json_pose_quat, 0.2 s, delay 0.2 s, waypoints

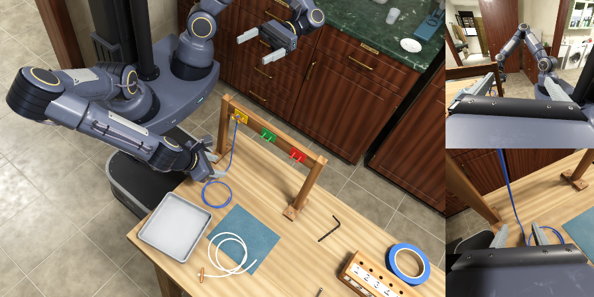R 440 -161 53, 32 64 -70, 90 -44 0, 50. L 342 94 281, -27 -96 -7, -96 27 -11, 110. Camera 763 -639 976, -31 48 -82, 77 63 8
{"right": {"position": [0.440, -0.161, 0.053], "rotation": [0.206, -0.782, -0.487, -0.331], "gripper": 0.050}, "left": {"position": [0.342, 0.094, 0.281], "rotation": [0.519, 0.410, -0.606, 0.442], "gripper": 0.110}}

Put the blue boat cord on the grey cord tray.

{"right": {"position": [0.443, -0.133, 0.043], "rotation": [0.205, -0.782, -0.486, -0.332]}, "left": {"position": [0.341, 0.094, 0.281], "rotation": [0.519, 0.409, -0.606, 0.442]}}
